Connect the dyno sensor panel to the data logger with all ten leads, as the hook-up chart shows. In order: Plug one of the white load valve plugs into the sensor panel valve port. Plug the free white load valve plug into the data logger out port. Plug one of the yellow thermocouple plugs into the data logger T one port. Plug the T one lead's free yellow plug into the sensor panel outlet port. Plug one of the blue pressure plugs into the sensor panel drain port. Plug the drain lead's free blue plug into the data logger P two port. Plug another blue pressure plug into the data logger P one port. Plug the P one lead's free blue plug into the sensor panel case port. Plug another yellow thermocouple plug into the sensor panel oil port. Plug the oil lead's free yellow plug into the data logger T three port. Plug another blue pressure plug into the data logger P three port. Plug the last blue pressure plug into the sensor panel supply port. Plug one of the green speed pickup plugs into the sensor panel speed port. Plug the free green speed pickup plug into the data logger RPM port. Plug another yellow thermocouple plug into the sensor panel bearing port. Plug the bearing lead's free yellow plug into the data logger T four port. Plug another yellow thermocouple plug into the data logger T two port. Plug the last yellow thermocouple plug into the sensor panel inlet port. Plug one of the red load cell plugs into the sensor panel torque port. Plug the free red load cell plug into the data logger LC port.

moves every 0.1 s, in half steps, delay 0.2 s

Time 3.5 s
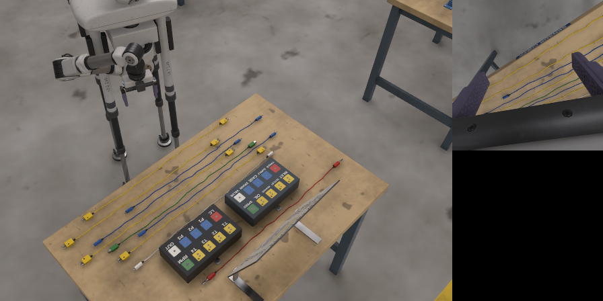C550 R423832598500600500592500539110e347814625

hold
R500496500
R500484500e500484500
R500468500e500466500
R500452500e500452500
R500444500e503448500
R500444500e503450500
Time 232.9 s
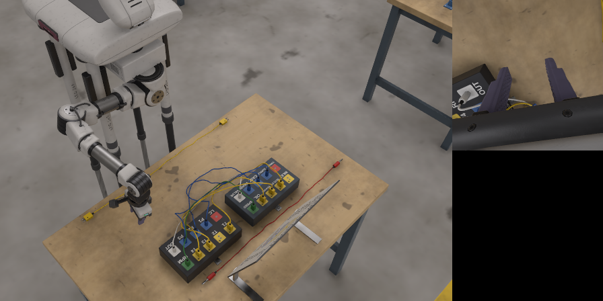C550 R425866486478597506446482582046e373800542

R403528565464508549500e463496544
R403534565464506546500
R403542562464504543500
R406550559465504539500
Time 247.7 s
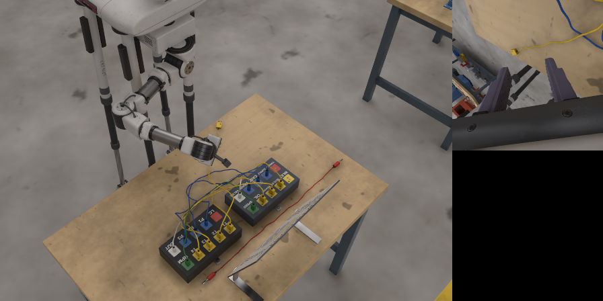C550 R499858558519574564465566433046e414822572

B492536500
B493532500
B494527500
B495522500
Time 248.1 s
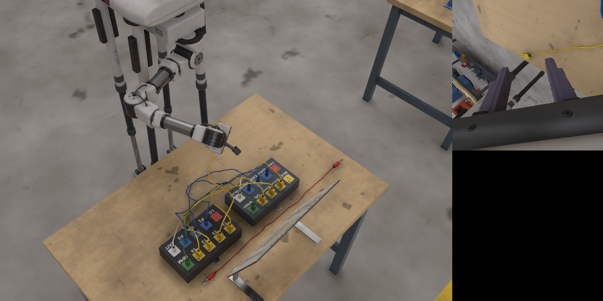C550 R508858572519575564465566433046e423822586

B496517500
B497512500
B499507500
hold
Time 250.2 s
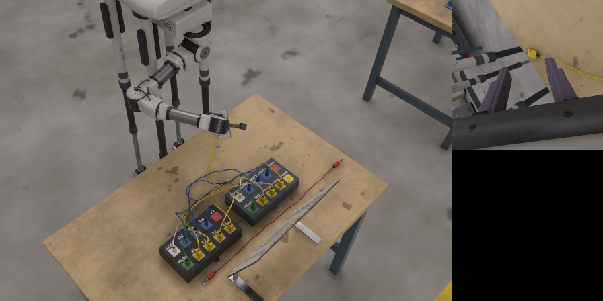C550 R508867600513571569517567428046e420831601

R491530538505446455500e501516501
R492532537504446453500e501516501
R491536536505448452500e499522504
R491538536506450450500e500516503
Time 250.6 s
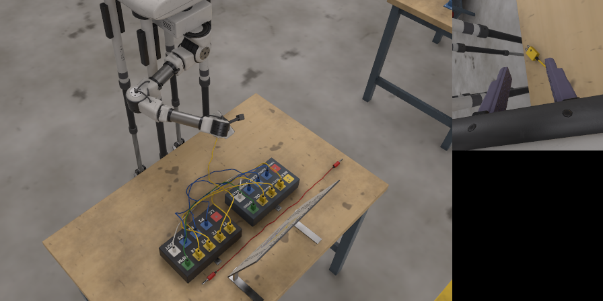C550 R506874609506566575566554448046e420833602

R492540537508450452500e503528503
R493542535508452452500e506518500
R495546537509456456500e506530503
R495548534508466463500e503540508
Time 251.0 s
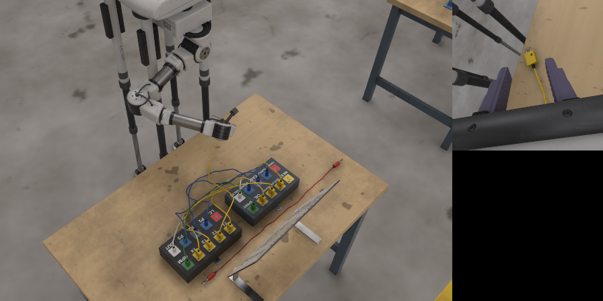C550 R504881616500561579593528478046e420838603

R496548533505474472500
R498542525503486483500
R499532518
R499518510
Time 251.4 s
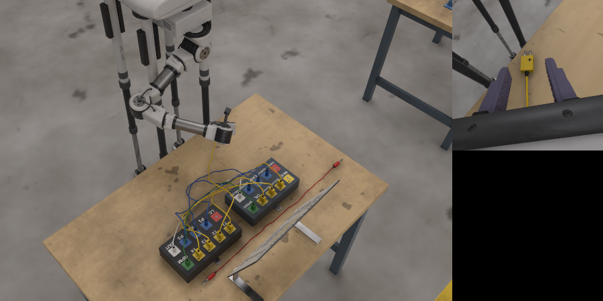C550 R503891623495558582600502504046e421845604

hold
hold
hold
R497506503499504501490
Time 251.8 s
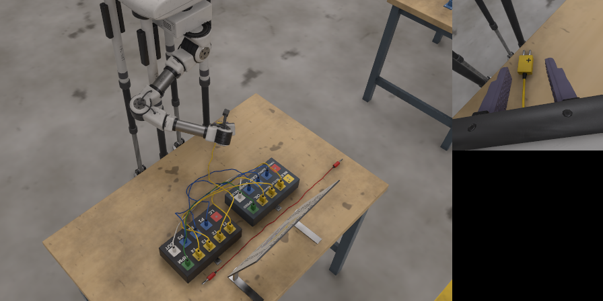C550 R503895626495557582600500506046e420848606

R492514509499510501500
R489520511500518500500
R490522516500524500500
R493526518500526500500
R498528523501522501500
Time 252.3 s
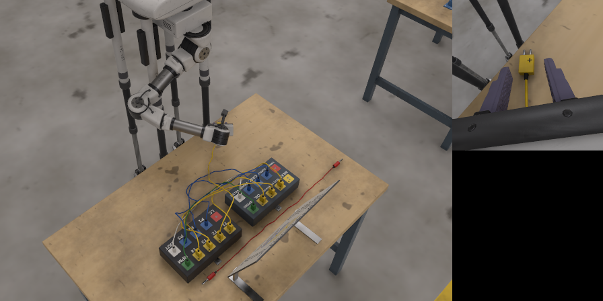C550 R502897627498558582600500502043e417849609

R499526521500514500500
R499522518
R499514513
R500510508
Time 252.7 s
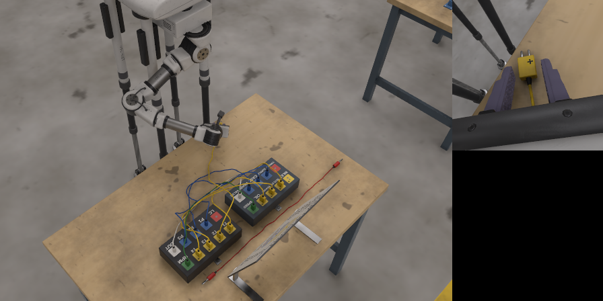C550 R500903631512557581599500485036e411852617

R500508506
R500506506
hold
R501504504500500500464
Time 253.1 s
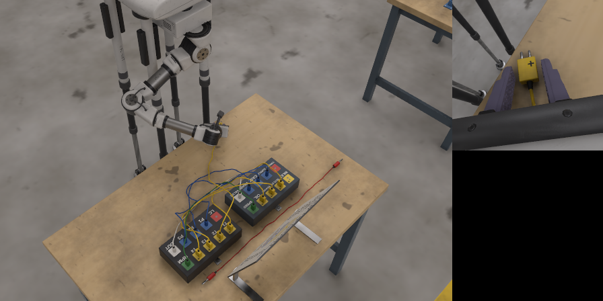C550 R500905633512558581599500485036e410854618

hold
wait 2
R501504504500500500500
hold
hold
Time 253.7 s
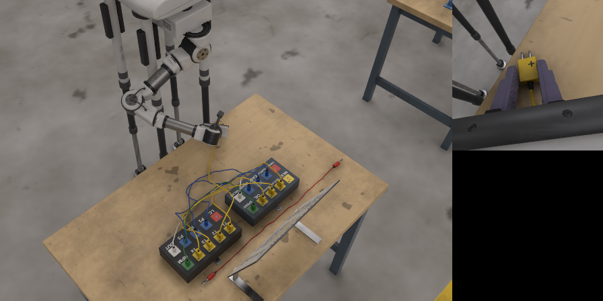C550 R500905634512558581599500485026e410853618

hold
R504484490
R507462476
R515440459499498501500
